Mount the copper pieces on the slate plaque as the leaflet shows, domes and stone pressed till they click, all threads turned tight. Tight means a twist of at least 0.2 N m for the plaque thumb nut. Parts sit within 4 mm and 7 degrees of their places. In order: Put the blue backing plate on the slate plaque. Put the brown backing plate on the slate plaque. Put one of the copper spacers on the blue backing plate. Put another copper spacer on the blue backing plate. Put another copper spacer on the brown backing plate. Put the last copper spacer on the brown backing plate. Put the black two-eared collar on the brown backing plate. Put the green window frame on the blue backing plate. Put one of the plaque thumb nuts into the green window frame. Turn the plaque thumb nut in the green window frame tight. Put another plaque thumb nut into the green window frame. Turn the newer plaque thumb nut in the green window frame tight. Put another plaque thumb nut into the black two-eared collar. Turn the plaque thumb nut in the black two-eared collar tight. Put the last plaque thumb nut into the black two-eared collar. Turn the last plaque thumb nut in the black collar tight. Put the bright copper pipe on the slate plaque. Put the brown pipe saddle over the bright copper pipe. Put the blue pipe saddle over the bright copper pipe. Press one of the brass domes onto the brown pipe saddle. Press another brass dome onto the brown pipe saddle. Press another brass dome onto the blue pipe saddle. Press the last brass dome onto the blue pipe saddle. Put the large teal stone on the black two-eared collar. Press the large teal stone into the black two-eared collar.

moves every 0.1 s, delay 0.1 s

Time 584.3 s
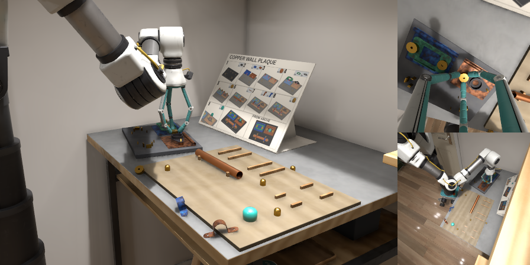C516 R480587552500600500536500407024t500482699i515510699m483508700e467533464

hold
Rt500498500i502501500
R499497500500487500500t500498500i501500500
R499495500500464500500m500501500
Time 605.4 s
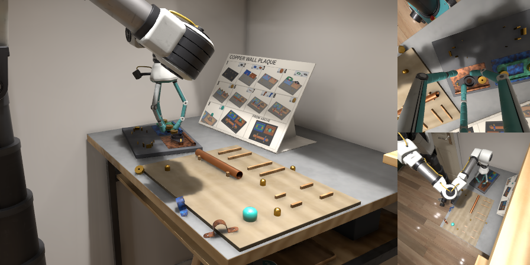C516 R475581536505600495537502593036t500475699i521512699m479512700e493515452

R484499455490438501500
R484499455489438502500
R484499454489438503500
R484499454488439503500
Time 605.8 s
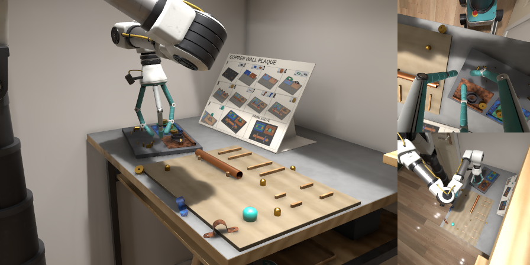C516 R470581518511599489457514589036t500475699i521512699m479512700e501507443

R484499455487439504500
R484500455486439505500e512481488
R484500455486439505500
R484501455485439506500
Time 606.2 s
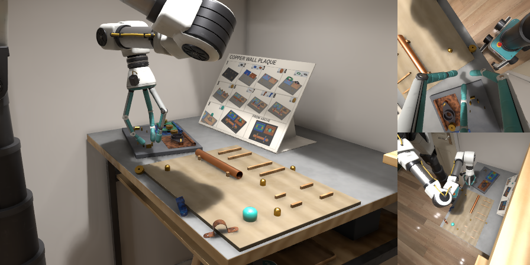C516 R465581503516597484409521536036t500475699i521512699m479512700e505502439

R484502456484440507500
R485503460485445507500
R487505465486454507500
R490508473490467505500
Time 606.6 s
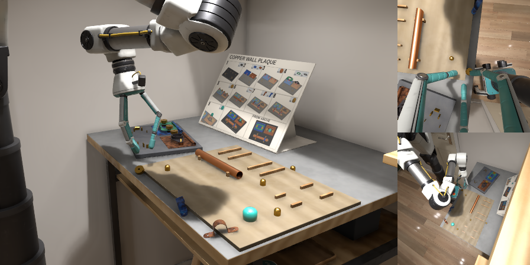C516 R461582488521596480406514470036t500475699i521512699m479513700e507498437

R493512482494481503500
R495512491
R497508496
hold
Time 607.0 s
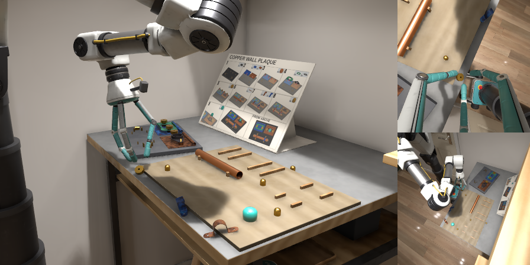C516 R460586484522595478412510454036t500475699i521512699m479513700e506499436

hold
hold
R500505500
R501511499501500500500
R501516499
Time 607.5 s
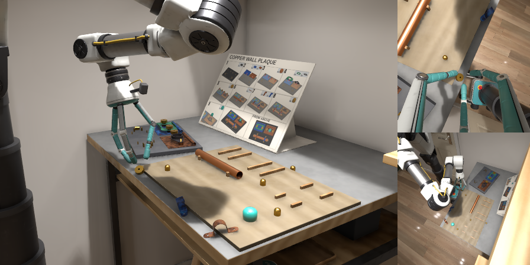C516 R460587483522595478412510454036t500475699i521512699m479513700e506500435

R500516499
R499513499
R499509500t500502500i498499500m502498500
R498505500t500508500i496498500m504497500
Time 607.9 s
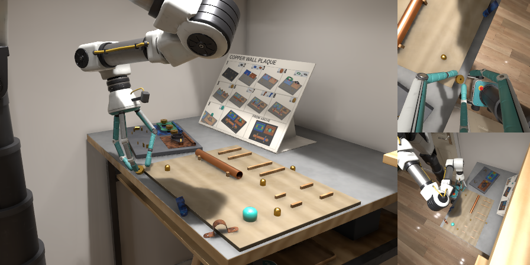C516 R460593483521595479412510454036t500475699i521512699m479512700e505501434

R498503500t500510500m504497500
Rt500504500i496498500m505497500
Rt500498500i496498500m500499500
R499500500i496498500
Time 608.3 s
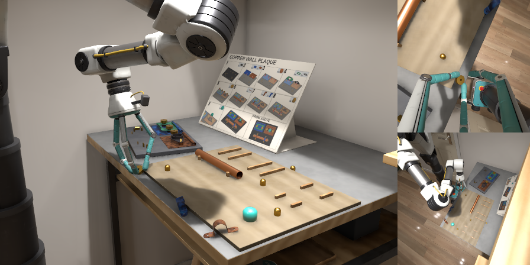C516 R460594483521595479412510454026t500482700i516510699m482511700e505502434

Rt500504499i499499499m503498498
Rt500509498i495497498m509495497
hold
Rm508493498
